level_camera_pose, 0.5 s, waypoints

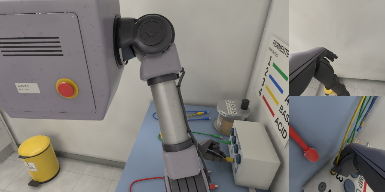R 317 667 577, 90 30 -32, 22 31 93, 4, tips 15 41 124, 21 59 125, 5 62 125, -11 40 66, -27 38 60. L -393 425 1028, 4 100 7, 29 5 -95, 96, tips 15 12 123, 26 -105 124, 5 -106 125, -16 -106 122, -40 -102 103. Base. Camera 713, -2 50 86, 100 4 0
R579667394590530468522531593004t500500500i500500500m500500500r500500500l500500500 L402606507504600507529505405096t500500500i500500500m500500500r500500500l500500500 B500500500

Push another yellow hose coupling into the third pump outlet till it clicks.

R584666393590530468522531593000t501514494i499492497m500493497r500500496l500500497
